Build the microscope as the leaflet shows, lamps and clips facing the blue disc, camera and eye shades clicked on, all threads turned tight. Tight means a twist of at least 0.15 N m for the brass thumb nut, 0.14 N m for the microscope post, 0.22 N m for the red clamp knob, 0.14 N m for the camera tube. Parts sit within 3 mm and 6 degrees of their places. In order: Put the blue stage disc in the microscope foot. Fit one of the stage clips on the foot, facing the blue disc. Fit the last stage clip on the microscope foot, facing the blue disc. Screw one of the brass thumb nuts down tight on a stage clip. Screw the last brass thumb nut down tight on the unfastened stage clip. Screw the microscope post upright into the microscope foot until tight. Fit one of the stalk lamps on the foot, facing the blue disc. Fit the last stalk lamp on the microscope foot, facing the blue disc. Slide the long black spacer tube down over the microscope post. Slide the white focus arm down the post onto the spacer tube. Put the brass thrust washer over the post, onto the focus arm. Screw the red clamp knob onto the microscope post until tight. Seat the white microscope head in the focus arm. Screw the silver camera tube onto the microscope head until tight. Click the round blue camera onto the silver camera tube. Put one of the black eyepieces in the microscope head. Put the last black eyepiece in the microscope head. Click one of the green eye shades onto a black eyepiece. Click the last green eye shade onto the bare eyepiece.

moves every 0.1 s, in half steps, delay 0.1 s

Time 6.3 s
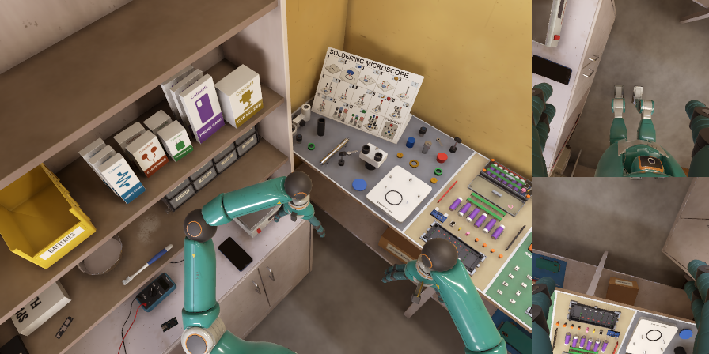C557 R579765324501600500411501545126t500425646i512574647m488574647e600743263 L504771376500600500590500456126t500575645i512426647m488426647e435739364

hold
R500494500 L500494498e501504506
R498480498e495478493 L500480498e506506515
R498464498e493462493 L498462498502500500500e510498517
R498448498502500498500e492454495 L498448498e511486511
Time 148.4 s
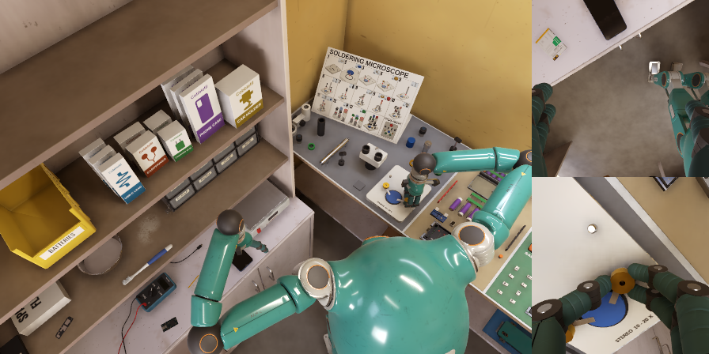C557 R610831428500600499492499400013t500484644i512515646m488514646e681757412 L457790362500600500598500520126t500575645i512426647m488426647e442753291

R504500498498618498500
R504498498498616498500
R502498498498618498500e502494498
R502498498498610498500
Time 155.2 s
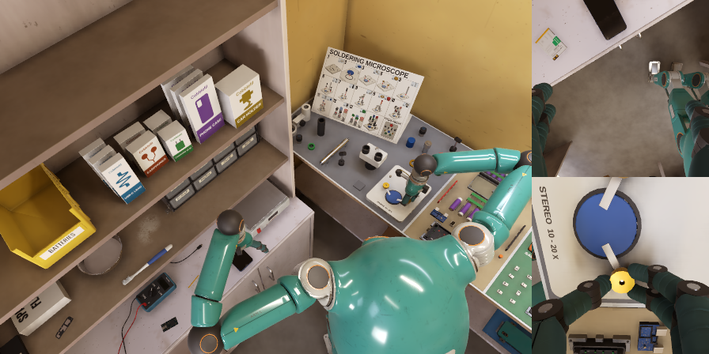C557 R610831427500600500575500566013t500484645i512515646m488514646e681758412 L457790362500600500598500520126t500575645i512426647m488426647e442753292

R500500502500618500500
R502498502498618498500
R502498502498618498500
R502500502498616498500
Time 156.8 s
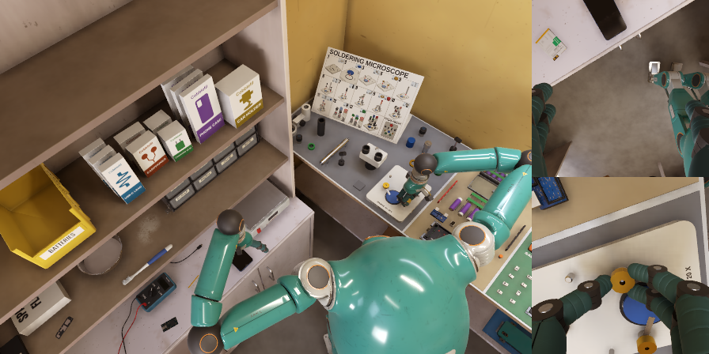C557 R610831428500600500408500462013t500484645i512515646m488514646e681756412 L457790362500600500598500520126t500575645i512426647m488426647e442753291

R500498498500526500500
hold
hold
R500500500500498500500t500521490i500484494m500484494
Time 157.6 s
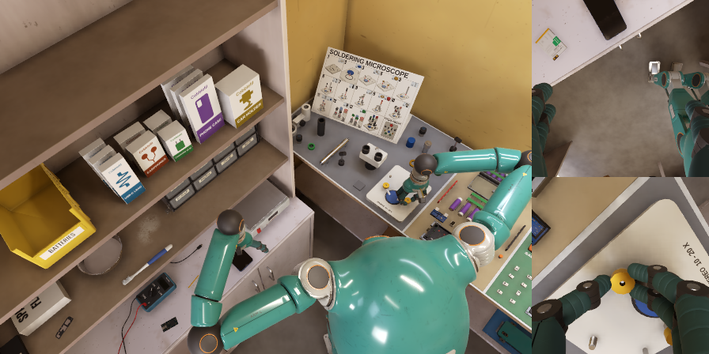C557 R611830428500600500401500488016t500482645i512515646m488516647e682757412 L457790362500600500598500520126t500575645i512426647m488426647e442753291

R500500500500462500500t500497500i500504500m500504500
R500500502500432500500t500496500i500505500m500505500
R500500502502404502500e498496500
R498498500502392502500m500502500
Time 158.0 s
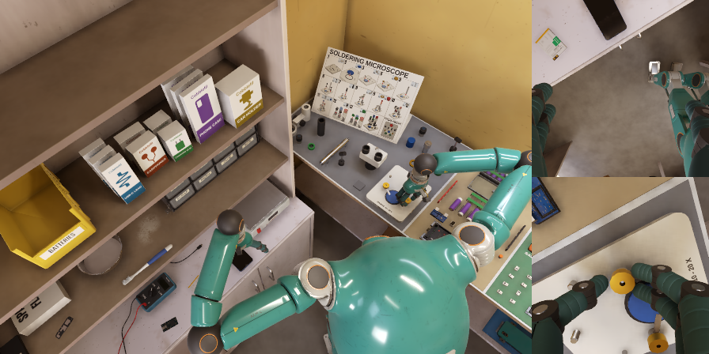C557 R611830428500600500409500457024t500479645i512520646m488520647e682757412 L457790362500600500598500520126t500575645i512426647m488426647e442753291

R498498500502388500500
R500498500502386500500
R500500500502386500500e500498500
R498498500502388500500
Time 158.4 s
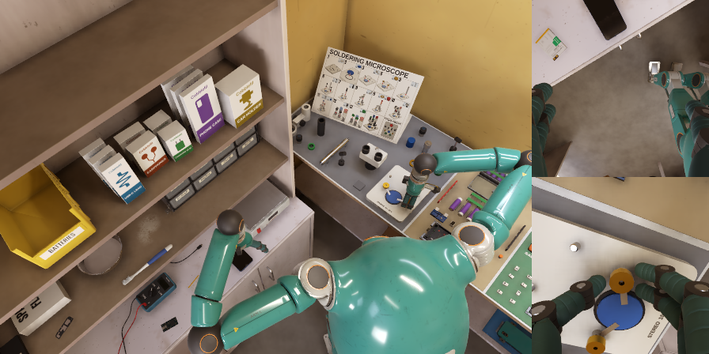C557 R610830428500600500470500405028t500477645i512522647m488522647e681757412 L457790362500600500598500520126t500575645i512426647m488426647e442753292

R498498500500388500500
R500500500500388500500e502500500
R500500500502388502500
R498500500502388502500
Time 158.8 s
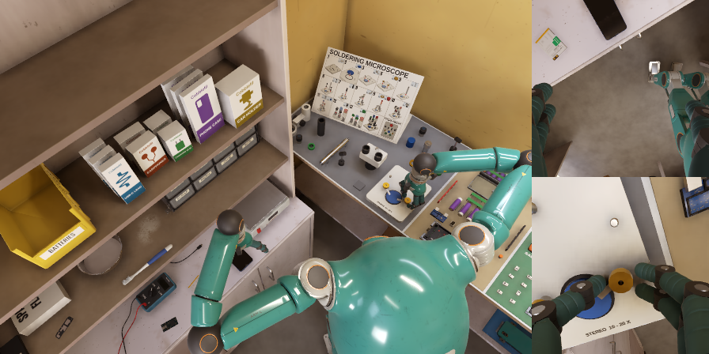C557 R610830428500600500551500414028t500477645i512522647m488522647e681757412 L457790362500600500598500520126t500575645i512426647m488426647e442753292

R498500498502388502500e498498500
R500500498502386500500
R500500500502386500500
R500502500500386500500
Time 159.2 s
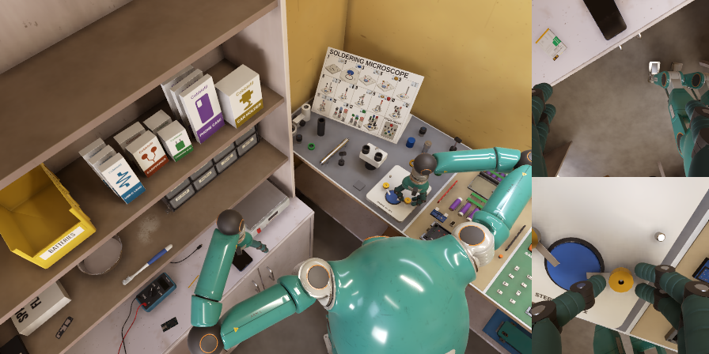C557 R610830428500600500598500480028t500477645i512522647m488522647e681757412 L457790362500600500598500520126t500575645i512426647m488426647e442753292

R500500500500388502500e498494500
R500500498502388502500
R500498498502394502500
R502500498500434500500
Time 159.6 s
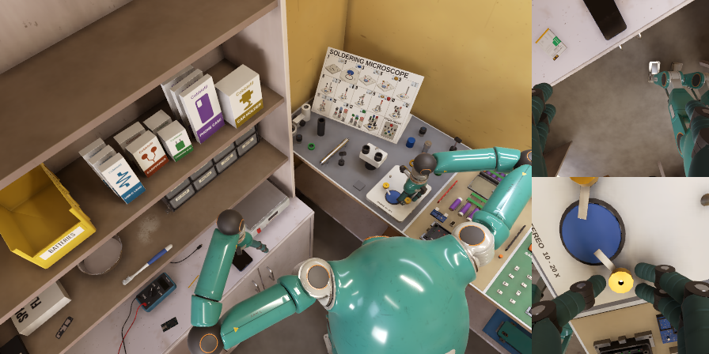C557 R610830428500600500580500560028t500477645i512522647m488522647e681757412 L457790362500600500598500520126t500575645i512426647m488426647e442753292

R500500500500476500500
hold
R500500500
Rt500504500i500496500m500496500
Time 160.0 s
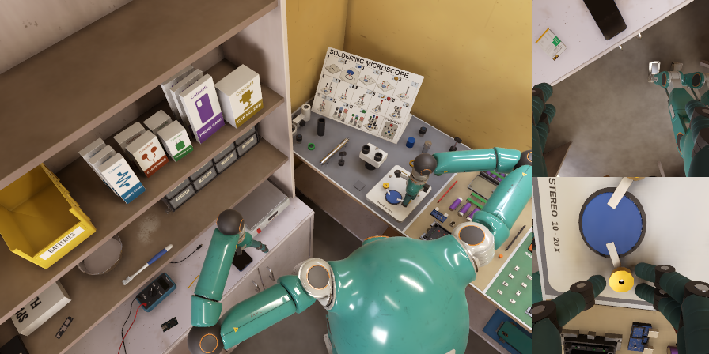C557 R610830427500600500559500581028t500477645i512522647m488522647e681757412 L457790362500600500598500520126t500575645i512426647m488426647e442753292

R500502502500502500500t500505500i500495500m500495500
R500502502502506500500m500495500
R500502500500510500500t500505500i500495500m500495500
R500500500500514500500t500499500i500495500m500495500
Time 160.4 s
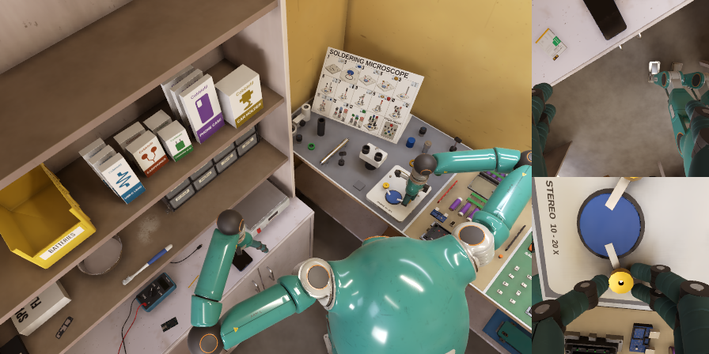C557 R610830427500600500561500579020t500481645i512518647m488518647e681757412 L457790362500600500598500520126t500575645i512426647m488426647e442753292

R500500500500522498500t500499500i500495500m500495500
R500502500500536498500t500507497i500497498m500496498
R498502500500566500500t500519493i500490496m500489495
R498500500498592500500t500528487i500483492m500481491e502498500
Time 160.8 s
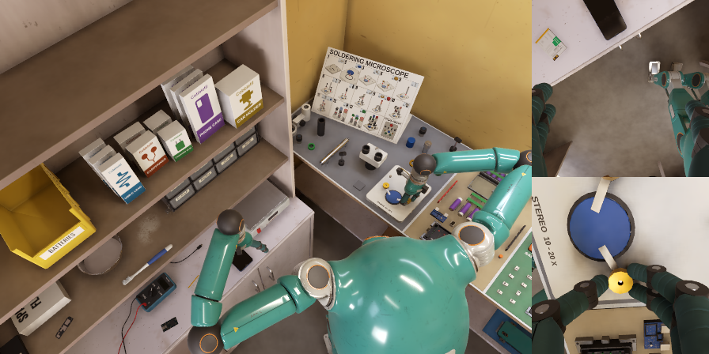C557 R610830428500600500578499563017t500481645i512515646m488515647e681758412 L457790362500600500598500520126t500575645i512426647m488426647e442753292

R500500500498604500500t500528485i500481491m500479490
R502500500498608500500t500527486i500482492m500476489
R502500498498610500500e500496498
R503500494498604500500i500488495m500473488
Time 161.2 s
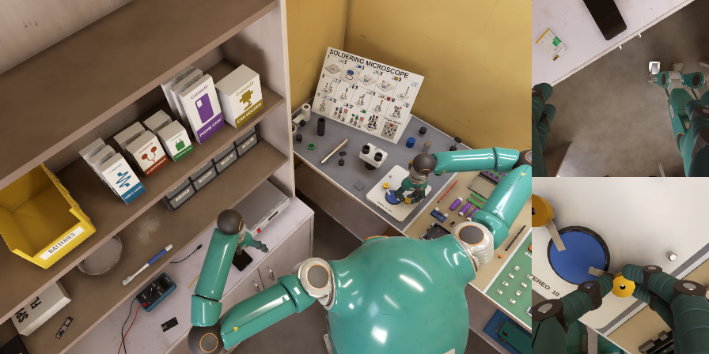C557 R610831429500600501600500491011t500485644i512508644m488518647e681758413 L457790362500600500598500520126t500575645i512426647m488426647e442753292

R501498492498578500500
R499498490498552500500t500525487i500493497m500471487
R499498490498538500500
R497498490498536500500
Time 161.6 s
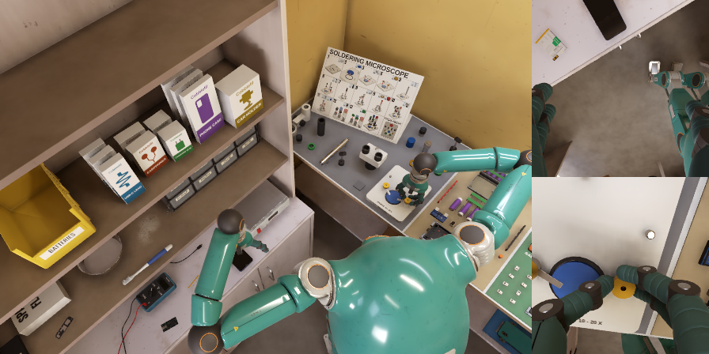C557 R610831429500600501582501443009t500486644i512504643m488519647e681758412 L457790362500600500598500520126t500575645i512426647m488426647e442753292

R498498498500488500500i500498499m500470486
hold
hold
hold
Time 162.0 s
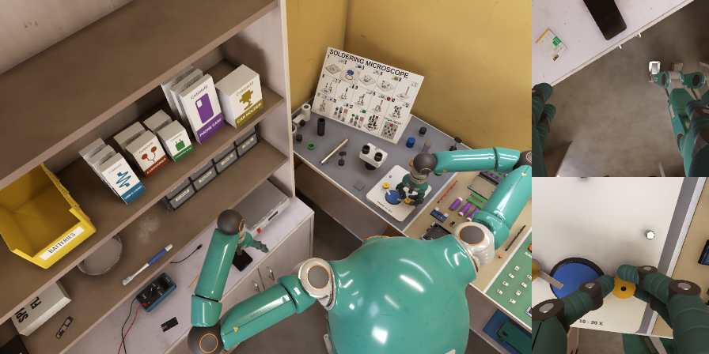C557 R610831429500600501583500445009t500486644i512505644m488519647e681758412 L457790362500600500598500520126t500575645i512426647m488426647e442753291

hold
R500500496500516500500
R500500496500530500500
R500498496500536500500m500469485
R500498496500534500500
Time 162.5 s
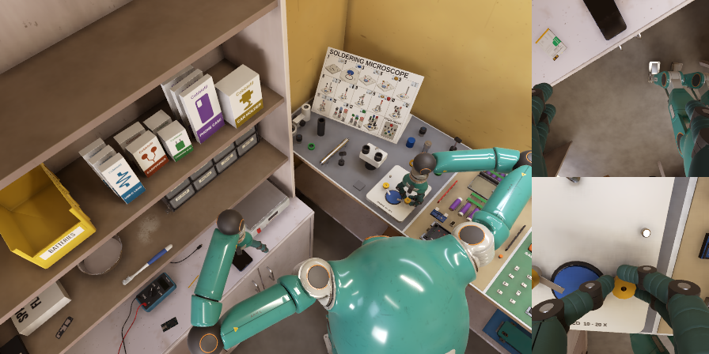C557 R610831429500600501577500436009t500486644i512505644m488519647e681758412 L457790362500600500598500520126t500575645i512426647m488426647e442753291

R498500498500490500500i500499499m500468484
R496500498t500522488i500492495m500470485
hold
hold
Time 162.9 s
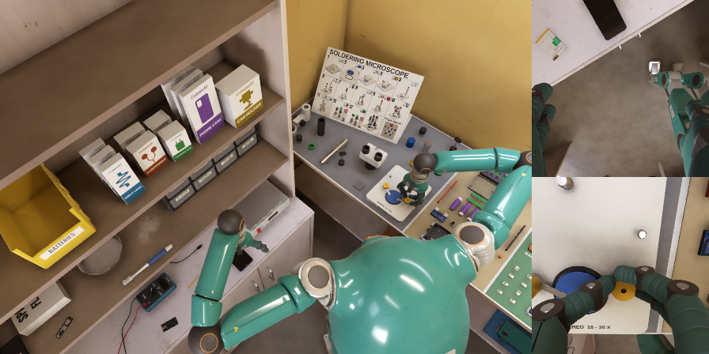C557 R611831430501600501575500433006t500487644i512501641m488520647e681758412 L457790362500600500598500520126t500575645i512426647m488426647e442753291

Rt500521489i500498499
Rt500514494i500499500m500479492
Rt500503499i500501500m500495499
R498500498t500499500m500501500
Rt500498500i500503501m500502500
Rt500497500i500504501m500503500
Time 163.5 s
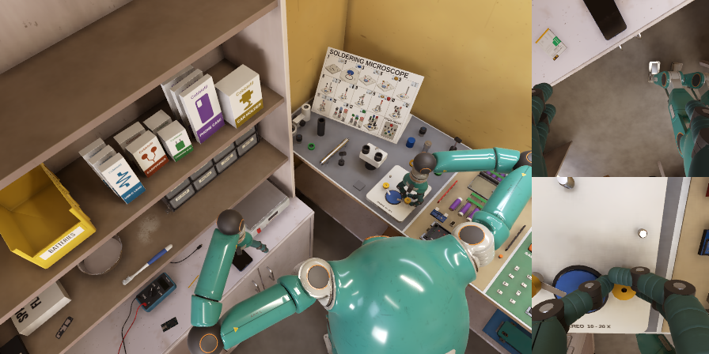C557 R611831430501600501575500433007t500485644i512497639m488522648e681758412 L457790362500600500598500520126t500575645i512426647m488426647e442753291

Rt500495500i500509502m500504500
Rt500493500i500518505m500503499
Rt500495501i500524507m500500499
Ri500526507m500498499
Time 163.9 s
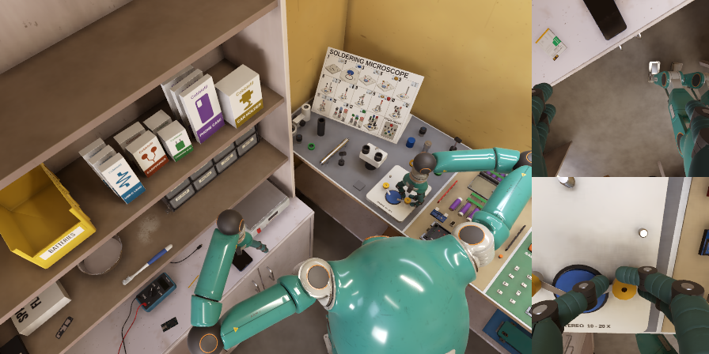C557 R611831430501600501575500434021t500479645i512508642m488525647e681758412 L457790362500600500598500520126t500575645i512426647m488426647e442753291

R500498500t500499501i500516504m500497500
R500498500t500499500i500503501m500498500
R498498496500500502500i500497500
R497500494498500502500i500495500
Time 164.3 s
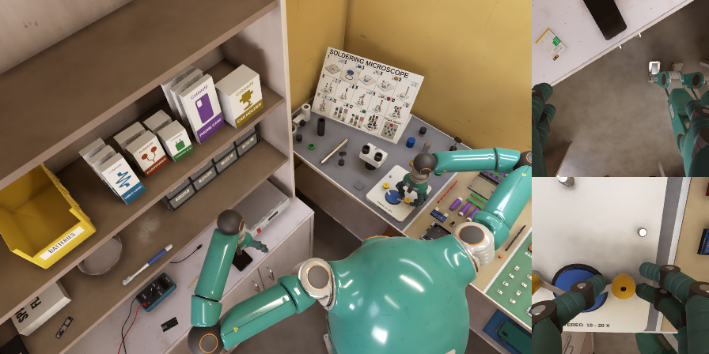C557 R611830429500600501575500434030t500477645i512526647m488523647e681758412 L457790362500600500598500520126t500575645i512426647m488426647e442753291

R495500491i500497500
R495500493
hold
R500500498
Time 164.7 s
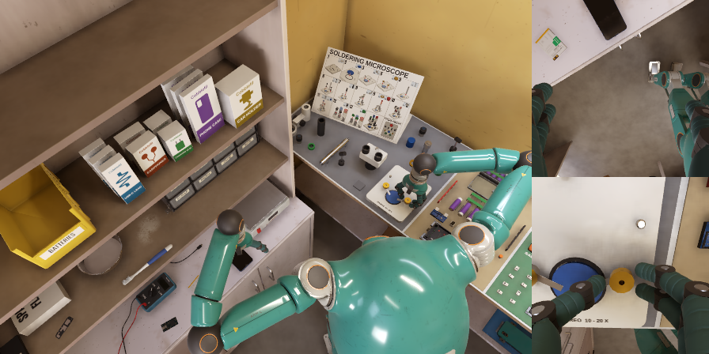C557 R610830428500600500575500434029t500477645i512522647m488523647e681758412 L457790362500600500598500520126t500575645i512426647m488426647e442753291

hold
hold
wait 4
R500500502500502500500t500504500i500494500m500495500
R502500504500504500500
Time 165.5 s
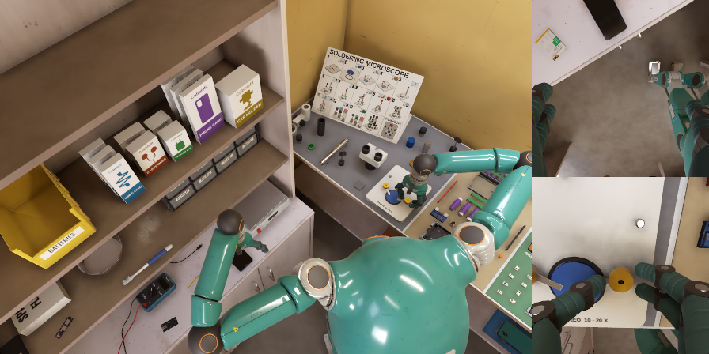C557 R610830428500600500575500434028t500477645i512522647m488522647e681758412 L457790362500600500598500520126t500575645i512426647m488426647e442753291

R502500502500508500500t500504500i500494500m500495500
R500500502500514500500t500504500i500494500m500495500
R500500500500524500500t500504500i500494500m500495500
R500500500500532500500t500501500i500498499m500499500
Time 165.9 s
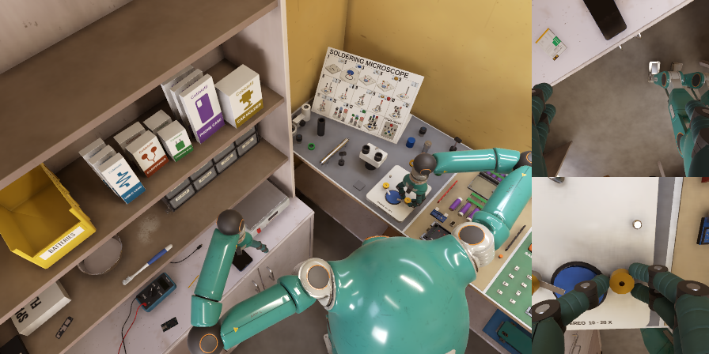C557 R610830428500600500569500428018t500481645i512516647m488517647e681758412 L457790362500600500598500520126t500575645i512426647m488426647e442753291

R500500500500536500500t500510496i500491496m500492497
R500500500500536500500t500520491i500484493m500484493
R500500500500536500500t500527485i500479490m500477489
R500500500498536500500t500526486m500478490e496496502
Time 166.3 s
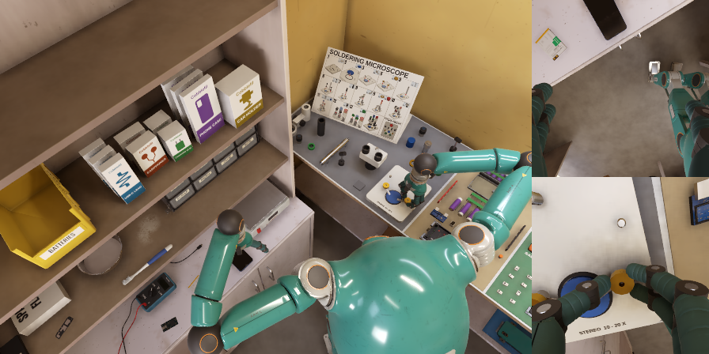C557 R610830428500600500547501412015t500483645i512513646m488516647e682759412 L457790362500600500598500520126t500575645i512426647m488426647e442753291

R498500500498536500500t500526486m500477490
R498498500500536500500i500482492
R498498500500536500500t500525487
R496498500500536500500
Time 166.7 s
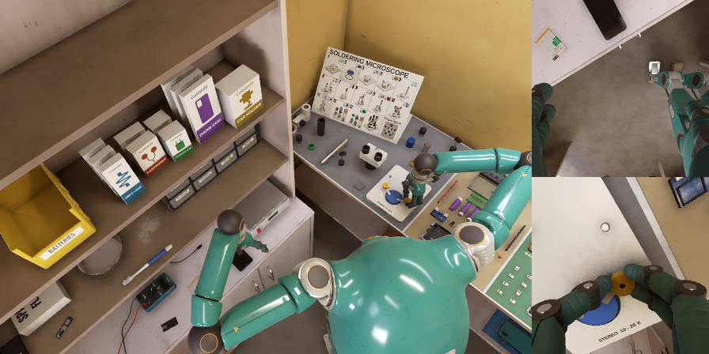C557 R611831428500600500522500403012t500484644i512511645m488516647e682758412 L457790362500600500598500520126t500575645i512426647m488426647e442753292

R496498500500526500500
R498500500500492500500i500485493m500475488
Ri500487494
hold
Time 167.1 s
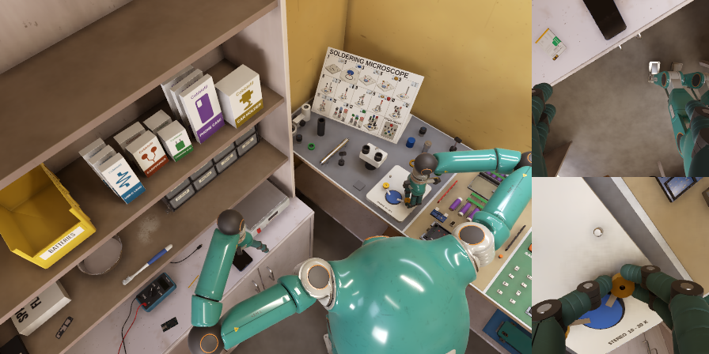C557 R611831428500600500515500401012t500484644i512508645m488517647e682759412 L458790362500600500598500520126t500575645i512426647m488426647e442753292

hold
hold
R500500500500500500500
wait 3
Rt500521491i500490496m500479491
R498500500t500508497i500496498m500491497
Rt500499500i500501500m500501500
R498500500t500498500i500502500m500502500
Rt500497500i500502500m500503500
Rt500497500i500503500m500503500
